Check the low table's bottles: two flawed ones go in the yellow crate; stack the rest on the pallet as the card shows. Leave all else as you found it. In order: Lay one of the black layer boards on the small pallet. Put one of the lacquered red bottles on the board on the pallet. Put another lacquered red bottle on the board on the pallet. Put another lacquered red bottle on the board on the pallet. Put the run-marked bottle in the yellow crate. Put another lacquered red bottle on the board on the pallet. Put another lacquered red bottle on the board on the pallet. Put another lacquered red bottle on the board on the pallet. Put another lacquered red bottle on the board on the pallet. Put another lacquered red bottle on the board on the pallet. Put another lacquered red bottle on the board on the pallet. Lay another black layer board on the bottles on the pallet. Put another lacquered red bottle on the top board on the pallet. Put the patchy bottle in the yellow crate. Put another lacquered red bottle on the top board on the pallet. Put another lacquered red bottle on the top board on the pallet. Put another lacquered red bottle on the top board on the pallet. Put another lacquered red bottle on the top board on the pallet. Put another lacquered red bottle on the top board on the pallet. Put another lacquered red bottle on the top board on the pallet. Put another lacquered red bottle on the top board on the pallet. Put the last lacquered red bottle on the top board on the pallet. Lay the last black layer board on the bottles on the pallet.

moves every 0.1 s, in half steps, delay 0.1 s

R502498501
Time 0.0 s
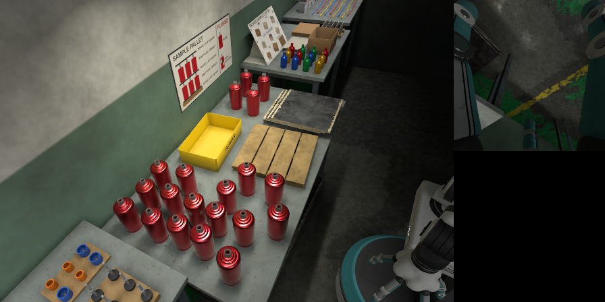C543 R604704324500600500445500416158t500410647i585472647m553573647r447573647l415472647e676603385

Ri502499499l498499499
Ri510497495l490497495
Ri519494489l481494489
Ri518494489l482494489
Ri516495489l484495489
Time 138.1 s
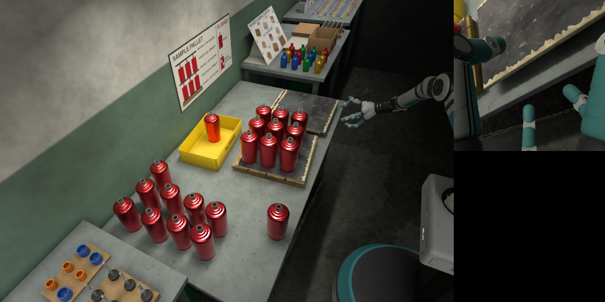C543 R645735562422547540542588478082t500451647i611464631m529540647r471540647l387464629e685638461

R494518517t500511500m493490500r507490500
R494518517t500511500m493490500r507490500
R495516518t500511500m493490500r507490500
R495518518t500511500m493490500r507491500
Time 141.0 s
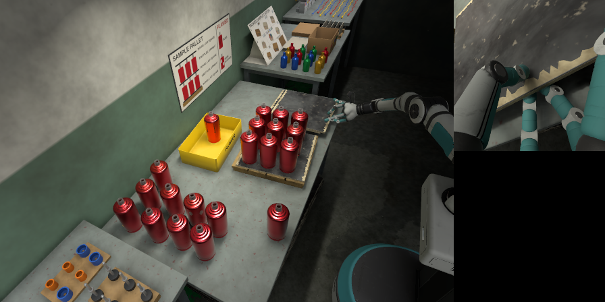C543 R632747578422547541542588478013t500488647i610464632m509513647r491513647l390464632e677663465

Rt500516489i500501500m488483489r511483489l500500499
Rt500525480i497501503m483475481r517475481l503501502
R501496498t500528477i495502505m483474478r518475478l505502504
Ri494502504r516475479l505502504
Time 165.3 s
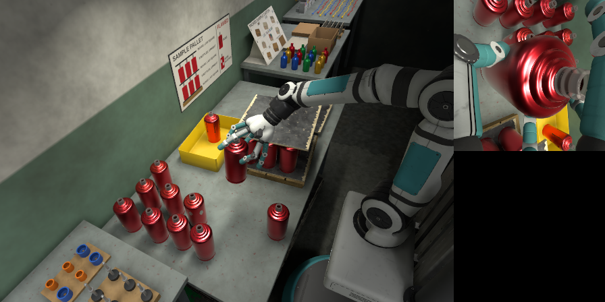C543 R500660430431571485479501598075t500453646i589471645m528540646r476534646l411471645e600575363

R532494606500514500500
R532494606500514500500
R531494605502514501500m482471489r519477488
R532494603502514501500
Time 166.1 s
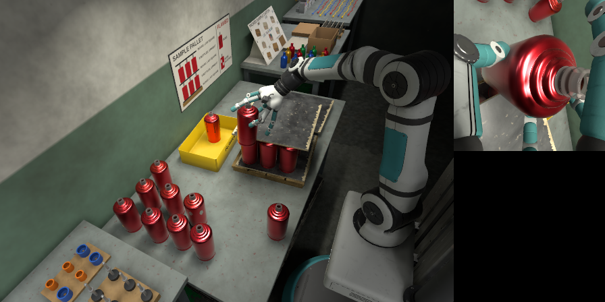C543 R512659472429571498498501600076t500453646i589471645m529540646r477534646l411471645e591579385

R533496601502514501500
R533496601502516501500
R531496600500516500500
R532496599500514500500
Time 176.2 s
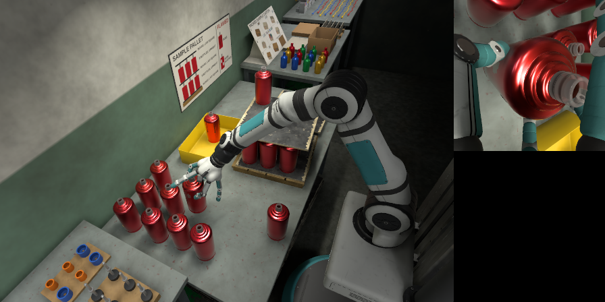C543 R454701428439579496493500600075t500452646i594469643m527539646r476534647l405469642e561589388

R500476609500528500500i497501501l506502503
R499478610500528500500
R498480608500528500500i497501501
R498482608500530500500
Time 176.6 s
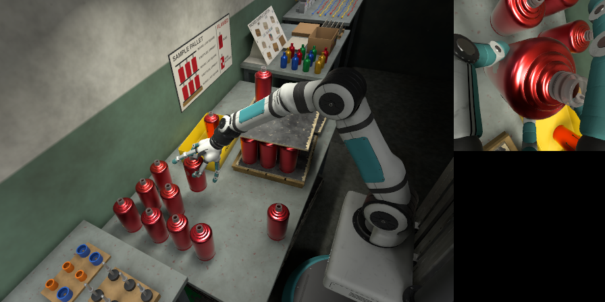C543 R453697452440579508514501599075t500452646i590470644m527539646r476534647l411471645e559592395

R498484608502530501500
R497486609502528501500
R497488609501528503500
R495490608501530503500
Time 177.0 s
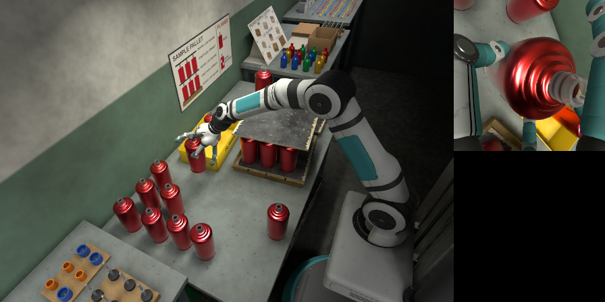C543 R452695473442579519532500595075t500452646i590471645m527539646r476534647l411471645e556599403

R493492607502530501500
R493494607502530501500
R495494608502530501500
R495498606502528501500
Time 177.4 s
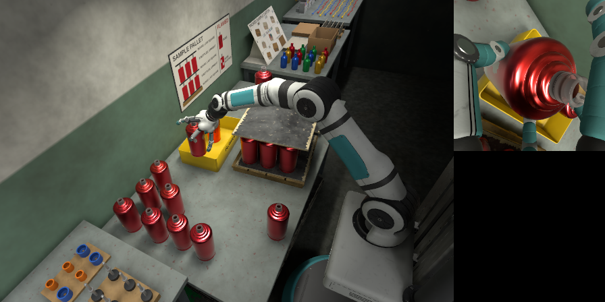C543 R451695498448579531552501585075t500452646i589471645m527539646r476534647l411471645e551610412

R494510598502524501500
R497528583502516501500
R501552555502504501500
R503572525502494501500m481475489
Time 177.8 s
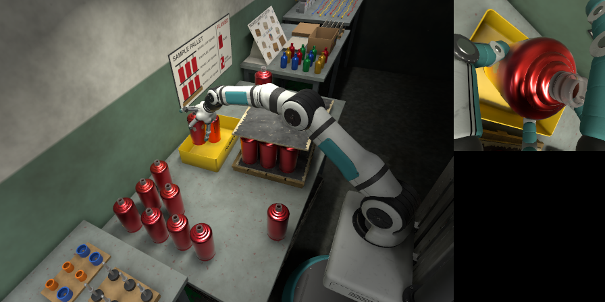C543 R450700518453579539564501576075t500452646i590471645m527539646r476534647l411471645e546626422

R503580507502490501500
R504576498502488501500
R505566496502492501500
R504558498502496501500
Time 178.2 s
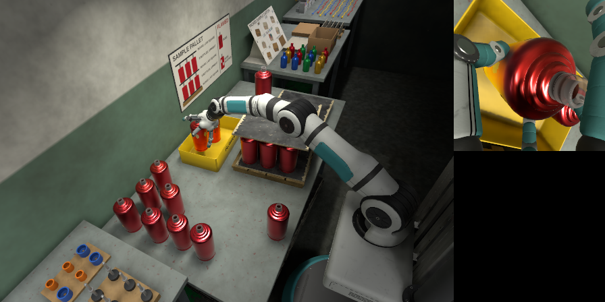C543 R450718520451579536559500581075t500452646i589471645m526539646r475534647l411471645e545634425

R501542498
R502530497
R502512497
R502502497
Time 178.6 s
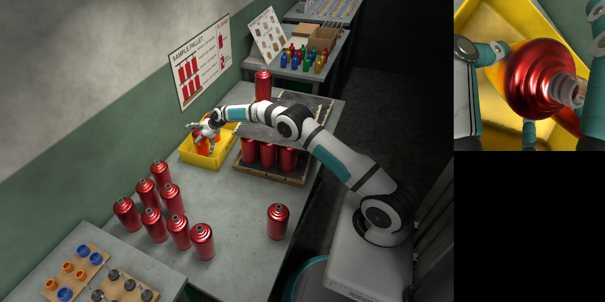C543 R450727520450579536558500581075t500452646i589471645m526539646r475534647l411471645e544638427

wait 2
Rt500518495m491486496r511485494
R501496498t500499500m499500500r500499500
Rm500501500r499500500
R503490499m500501500r499501500
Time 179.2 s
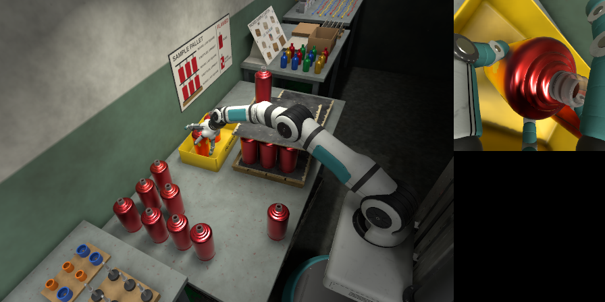C543 R450727520450579536558500581078t500450646i589471645m527540647r475535647l411471645e544638427

R503472499t500501500
R501450498t500500499m501500500r499501500
R500434500500498500500t500496500i502500499m503503500r497504500l498499499
R497424501500496500500t500492500i511496494m506506500r493509500l488496493
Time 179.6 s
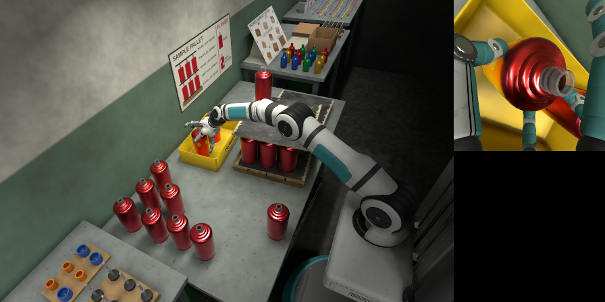C543 R450720520450579536558500582080t500449646i589471645m527541647r474536647l411471645e545634425

R493412503499492502500t500488500i516495491m508508500r491513499l487496492
R486404500501488503500t500489500m508509500r491513500l487496492
R475410484501482503500t500490500i512496491m508509500r492511500l489496492
R463422462502478504500t500490500i509497493m507509500r493510500l492497494
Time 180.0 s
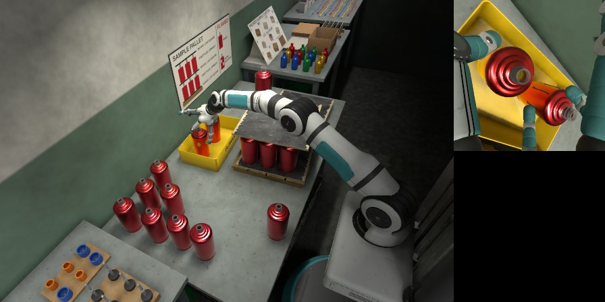C543 R447701520446578532552500586107t500437646i604466637m536550647r465549647l398467637e546629424

R452446441502476504500t500489500i507498494m507509500r493509500l493498495
R446466425502474504500t500489500m507509500r493510500l495499496
R441478418502474504500t500488500m507510500r493510500l496499497
R441482418501474506500t500489500m507510500r493510500l497499497
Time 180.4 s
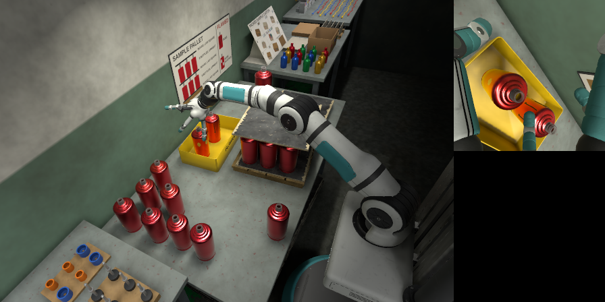C543 R436691506439576523535500594134t500424647i612464630m544561647r456560647l390464631e544625419

R443486419500474504500t500489500m507509499r494509499
R443490419500474504500i501500499m504505500
R441496418500474504500t500499500r498503500
R441500418500472507500
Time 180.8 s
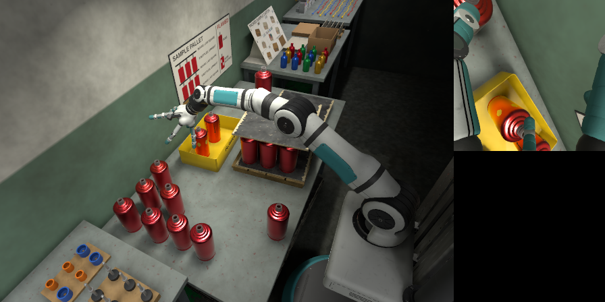C543 R423688488434574511516500599158t500411647i612464630m552571647r450570646l387464629e540625415

R444504420500472507500
R448508422500474504500i502499498
R457508437500480504500
R470506455500486504500
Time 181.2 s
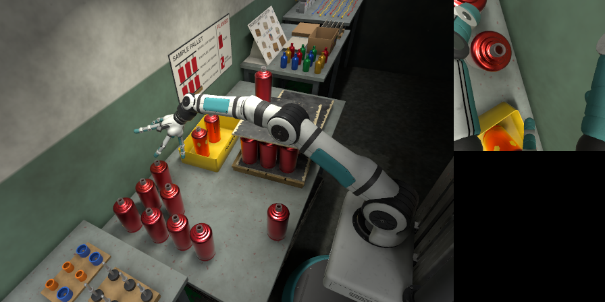C543 R410690471430572498497500600158t500413647i612464630m552571647r449571647l387464629e534630411

R486502477499492502500i500500499
hold
hold
Ri503499497
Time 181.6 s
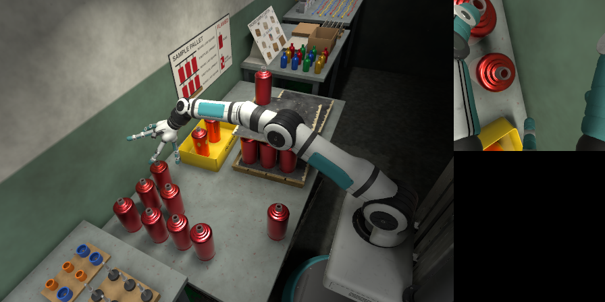C543 R407690466430571494492500600158t500413647i610464632m552571647r449571647l387464629e533631411

R503502499t500502500i503499497m499499500r501499500
R503522499t500505500m497496500r503496500
R503546499501500503500t500508500i503499497m495494500r504493500
R503570502t500510500m494492500r506492500
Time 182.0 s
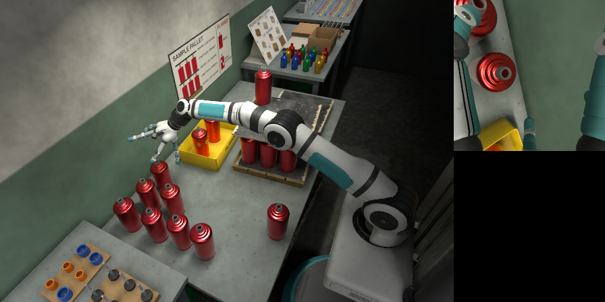C543 R407694466430571494492500600152t500417647i610465632m550568647r451568647l387464629e533633411

R503582502t500509500m494492500r506492500
R504588500t500507500m494492500r506491500
R503584499t500505500m494492500r506491500
R503576499t500505500m494492500r506491500
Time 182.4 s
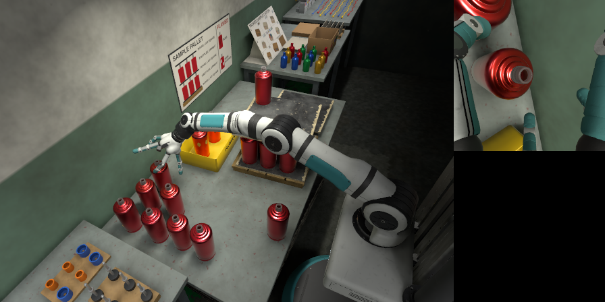C543 R407712467429570494492500600128t500428647i610464632m542558647r458558647l387464629e531640413

R502566501t500506500m494492500r506491500
R503552499t500507500m494491500r507491500
R503538499t500508500m494491500r507491500
R503518499t500508500m494491500r507491500
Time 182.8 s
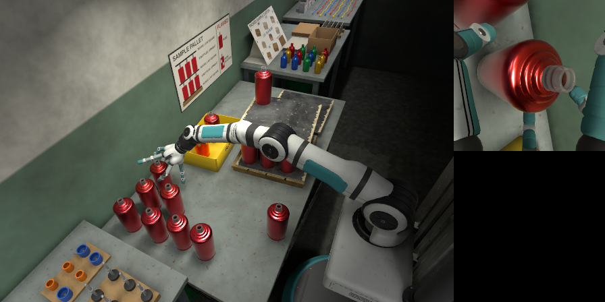C543 R407726467429570494492500600106t500435647i610464632m535549647r465547647l387464629e530648414

R503506499t500508500m493491500r507491500
R503500499t500508500m493491500r507491500
R503500499t500508500m493490500r507491500
Rt500509500m500501500r503495500
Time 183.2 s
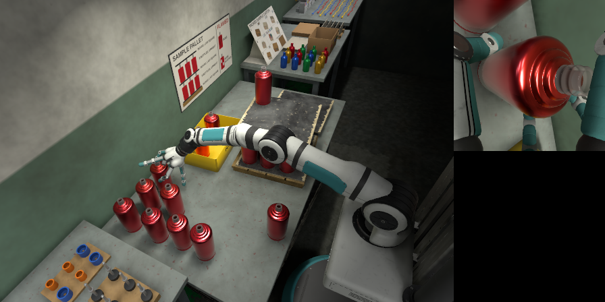C543 R407728467429570494492500600084t500445647i610464632m529540647r473537647l387464629e529649414

R501500498t500510500m502502499r500500499
R502500497t500506499i502499498m495493498r504494498l501500501
Rt500517495i499500500m486479493r512483493l503501503
Rt500529490i497501503m479470488r518473488l505501504
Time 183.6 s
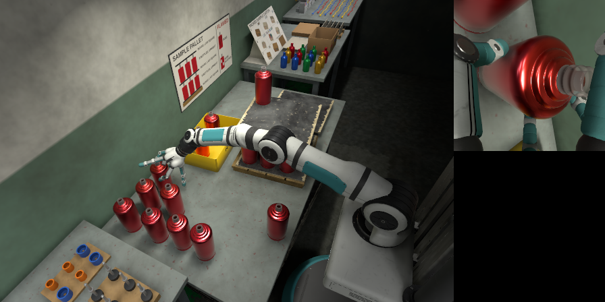C543 R407728467429570494492500600080t500450647i610464632m529540647r475536647l388464629e529649414

Rt500533487i494502505m479471487r519473487l506502505
R503494499i495502504r518475488l506502505
R503472499i495502504l506502505
R505444496i495502504l506502504
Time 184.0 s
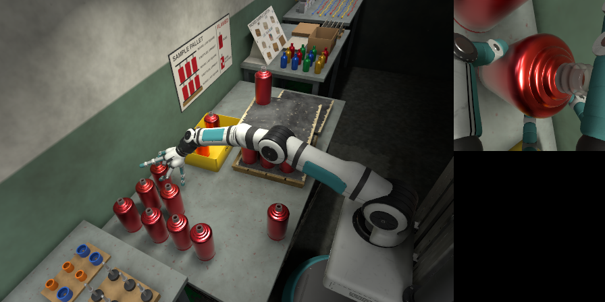C543 R407728467430571494492500600076t500450646i604466637m526538647r476534646l394466635e530648414

R514412492500502500500i495501503l506502504
R526398488500504500500i498500502m482471488l506502504
R535390486l506502504
R538392481500504500500i497501502l506502504
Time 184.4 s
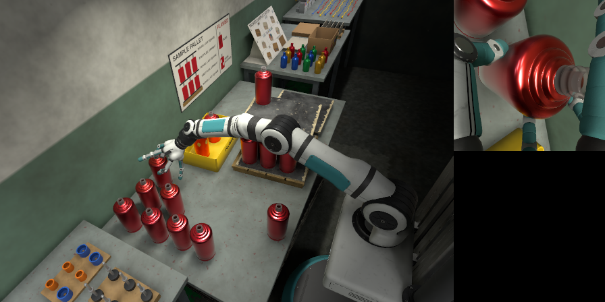C543 R411711465429570496494500600076t500450646i599468640m526538647r475534646l401468639e534629411

R538392481r520476488l506502504
R538392481500504500500l506502503
R542392486l506502503
R547394490498504499500
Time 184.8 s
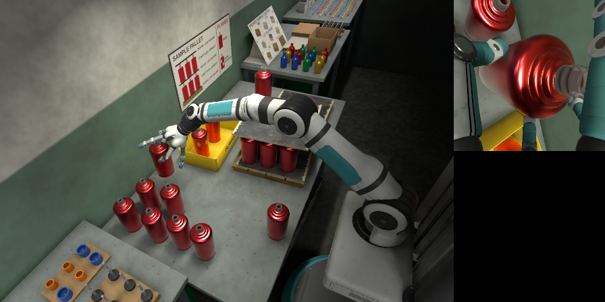C543 R419688461429570498497499600076t500450646i596469642m526538647r476534646l408470644e543610404

R558400499498506499500
R567408510499506502500
R578424526499508502500
R589440540500508500500
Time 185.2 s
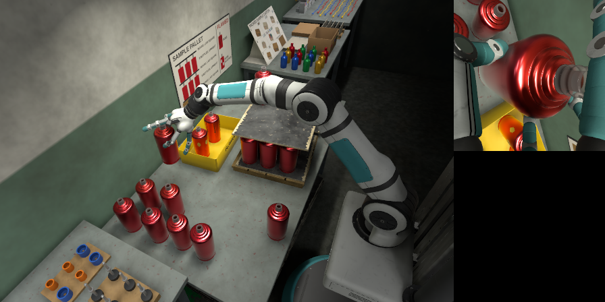C543 R434667463429570501502500600076t500450646i596469642m526538647r476534646l411471645e555597399

R592456549500508500500
R592466556500510500500
R595474560498510499500
R595478560498510499500
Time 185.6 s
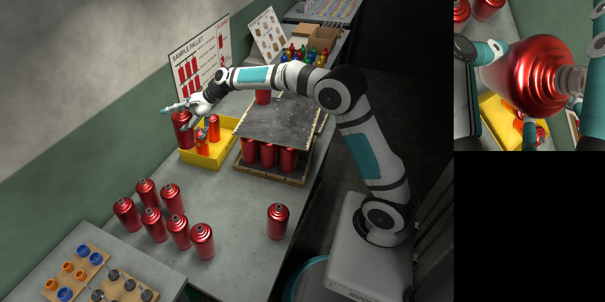C543 R451660473429570506508500600076t500450646i596469642m526538647r476534646l411471645e566590399

R596480558500510500500
R594480557500510500500
R595484560500510500500
R595490560501510498500
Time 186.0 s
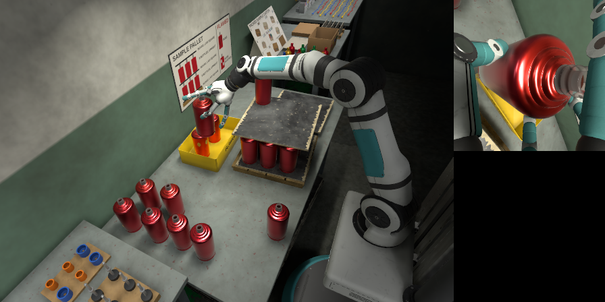C543 R471656486430570511515501599076t500450646i596469642m526538647r476534646l411471645e575587399

R595494560501510498500m483471488r520477488
R594494557500510500500
R594500557500510500500
R595504560500510500500
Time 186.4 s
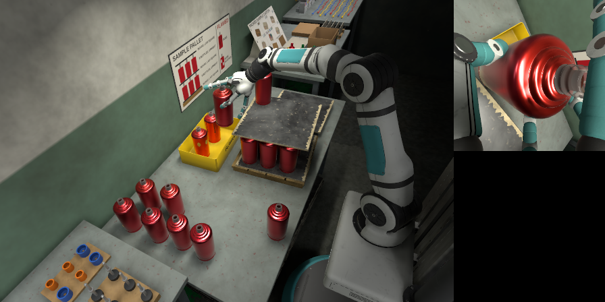C543 R491656499431570516523500597075t500450646i596469642m527537647r477534646l411471645e581587402

R593508559500510500500
R594508557500510500500
R591508555500510500500
R584510554500510500500
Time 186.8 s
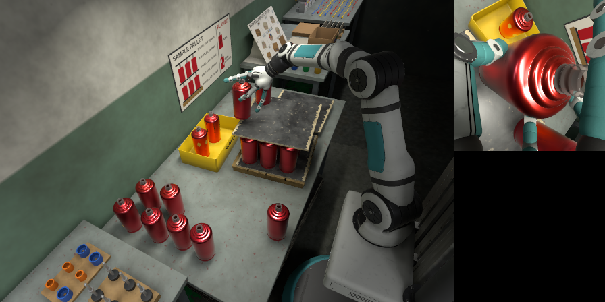C543 R511658512432571521530501596075t500450646i596469642m527537647r477534646l411471645e586588407

R562520544
R536532532
R514534519
R506528506502502501500
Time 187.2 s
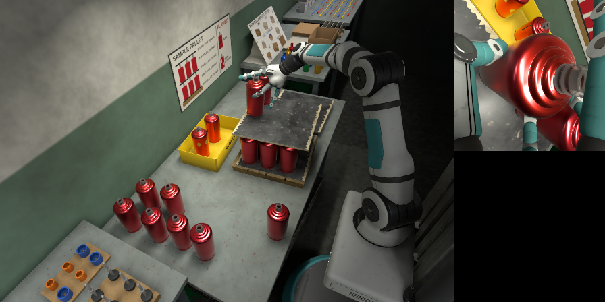C543 R523664522433571523533501594075t500450646i596469642m527537647r477534646l411471645e588592413

R503512499
R502502497
Rm480472487r517477488
hold
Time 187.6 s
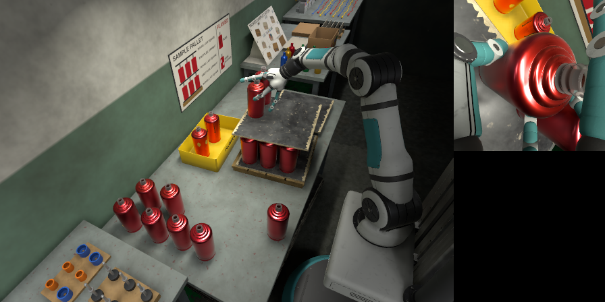C543 R523667523433570524534500594075t500450646i596469643m528537647r478534646l411471645e588592413

R501502498t500526492m484479492r512482492
Rt500509498m495492498r505494498
R502498497t500499500m501500500r500501500
R502496497
R502492497m500501500r500501500
R502472497t500499500r500501500
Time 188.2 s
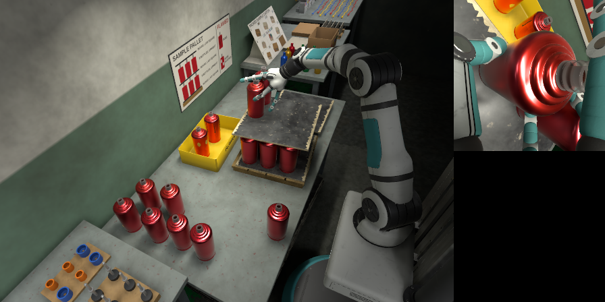C543 R523666523433570524534501594080t500448646i596469643m529539647r477535646l411471645e588592413

R506452494500502500500t500497500m501501500r498502500
R523442486500508500500t500493500i506498496m505505499r494506500l492497496
R543442477500516500500t500491500i509497493m507509499r490511500l487496492
R563450464500524500500t500489500i512496491m506510499r489513500l487496492
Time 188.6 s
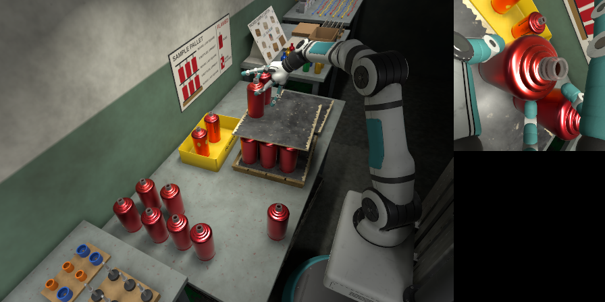C543 R528656521434570528540501592092t500442646i600467640m533544647r472540647l405469642e590587406

R569464451499528497500t500489500i511496491m506510500r489513500l487496491
R546480435499518497500t500489500i509497493m506509500r491511500l490497493
R513492423t500489500m506509500r492510500l492497494
R477504417499490497500t500489500i503499497m506509500r493510500l494498495
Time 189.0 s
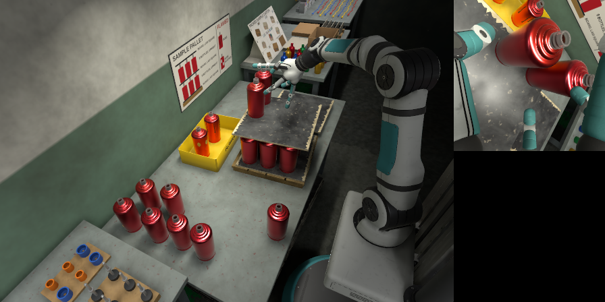C543 R537651508439571536551500586122t500428646i612463630m540555647r461555647l392465633e595580389

R456510413498480496500t500489500i501500499m507509500r493510500
R445516411498476496500t500488500i502500498m507509500r493510500
R444516412498476499500m506509500r493509500
R440516415498476499500t500495500i503499497l499500499
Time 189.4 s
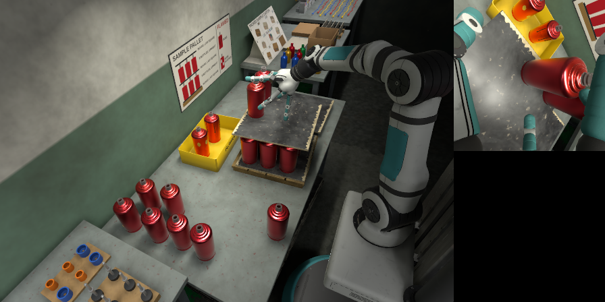C543 R526654488436572526537500593151t500413646i610464631m548566647r452567647l388464630e595577380

R436520419498478499500t500499500m502503500
R430524424499480497500t500501500
R427524432499480497500t500502500
R421526438498480499500t500502500
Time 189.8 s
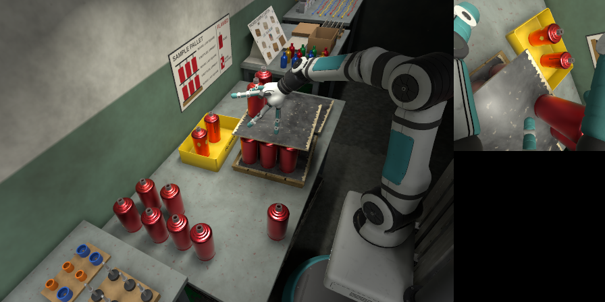C543 R511660472434574516523499597156t500413646i611464631m550569647r449570647l388464629e594577376

R418530443498482499500
R415532451498484499500
R412534456498486499500
R410534459499486497500
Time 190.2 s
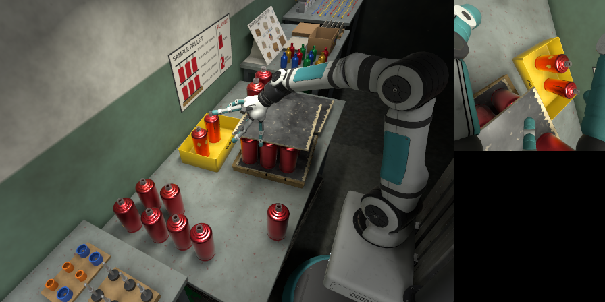C543 R492667460434575507511500599156t500414646i612464630m550569647r449570647l387464629e587578380

R410534459499486497500
R410534462500488500500
R410534462500488500500
R411532460500488500500
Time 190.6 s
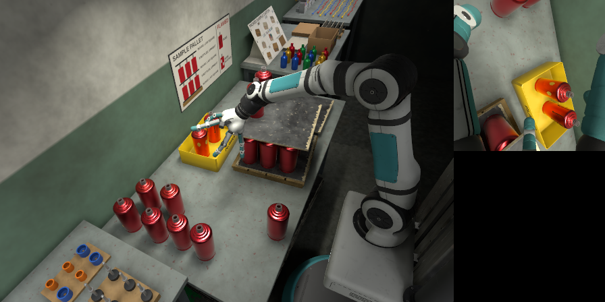C543 R472675452435576501501500600156t500414646i612464630m550569647r449570647l387464629e577582386

R410532459500488500500
R411534460501486498500
R410534462501486498500
R410534462500488500500
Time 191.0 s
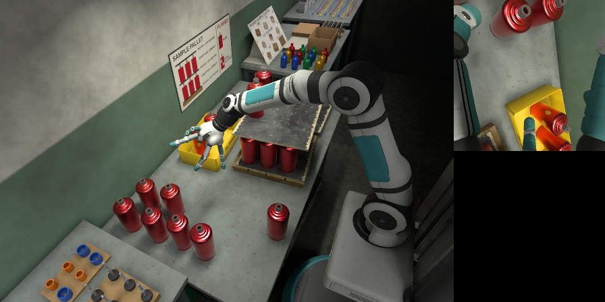C543 R452683443437578494491500600156t500414646i612464630m550569647r449570647l387464629e564588391

R411534460500488500500
R411534460500488500500
R415532462500488500500
R431524470500490500500
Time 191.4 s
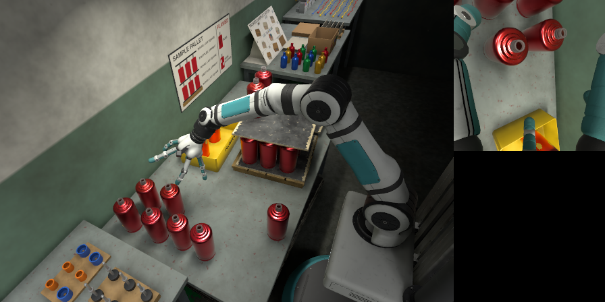C543 R432691434439578489482500598156t500414646i612464630m550569647r449570647l387464629e549598393

R452516479500492500500
R476506489
hold
hold
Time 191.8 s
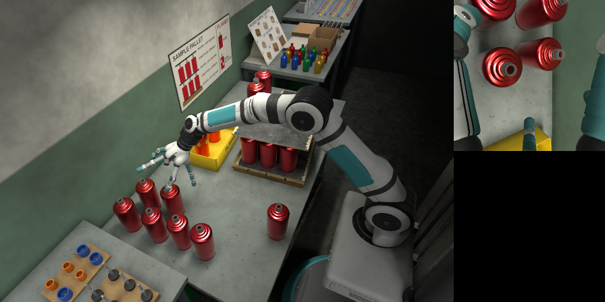C543 R425693431440579486478500598156t500414646i612464630m550569647r449570647l387464629e544602394

R504498500
R504504500t500502500i501500499m499499500r501499500
R502528501t500505500m497496500r503496500
R502556501t500508500m495493500r505494500
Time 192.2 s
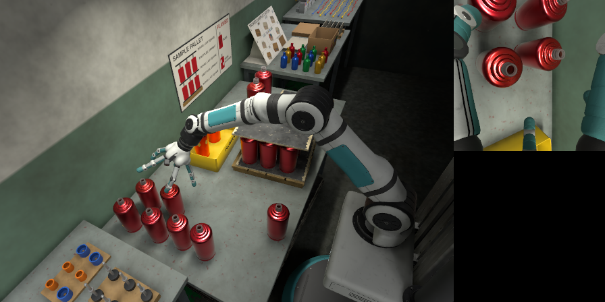C543 R425696431439578487478500598152t500417647i611464631m549568647r451568647l387464629e544603394

R501584503501500498500t500510500m494492500r506492500
R501598503t500509500m494491500r506492500
R502596501t500507500m494491500r506491500
R503584499t500505500m493491500r506491500
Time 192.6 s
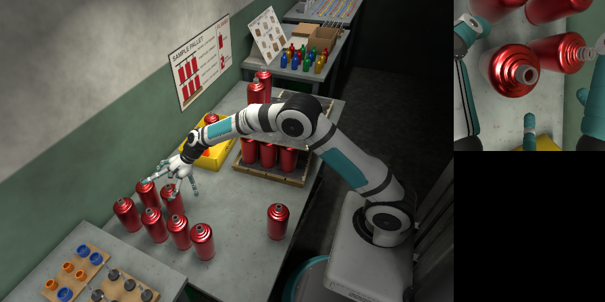C543 R425718431440579487478500598125t500429647i610464632m541556647r459557647l387464629e538612398

R503564499t500505500m493491500r506491500
R503548499t500506500m493491500r506491500
R503524499t500507500m493491500r506491500
R502508501t500508500m493491500r507491500
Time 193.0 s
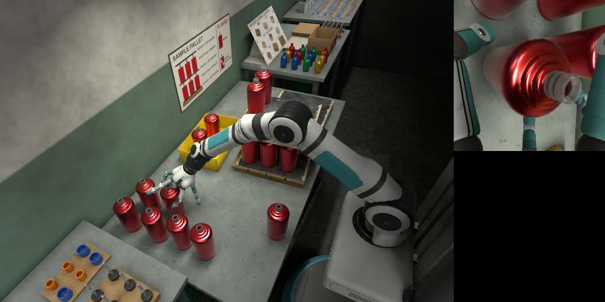C543 R425727431440579487478500598106t500435647i610464632m534547647r465548647l387464629e534617399

Rt500508500m493490500r507491500
R504500500t500508500m493490500r507491500
Rt500508500m493490500r507490500
R503500499t500509500m500501500r506491500
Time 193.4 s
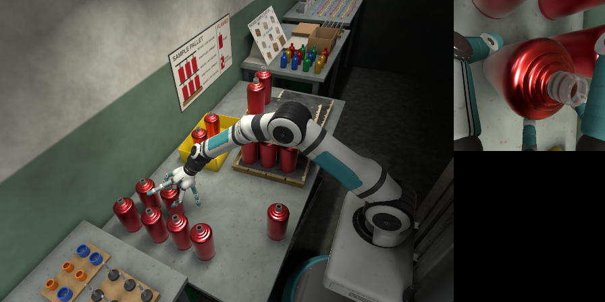C543 R425727431440579487478500598083t500445647i610464632m528538647r473537647l387464629e534617399

Rt500510500r503495499
R503500499t500501500m498497499r501499499
Rt500510497i501500499m489484495r507489496l502501502
Rt500522493i498500501m482474490r514479491l505502505
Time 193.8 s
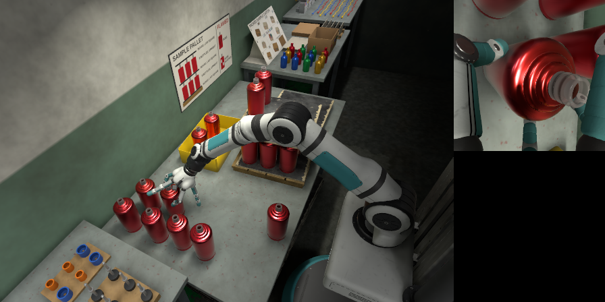C543 R425728431440579487478500598076t500449646i610465632m527537647r476534646l388464630e534617400

Rt500534487i495501504m479470486r519474487l506502505
Ri494502505m480473487r518476488l506502505
R503494499i496502503l506502505
R504474500i497501502l506502505
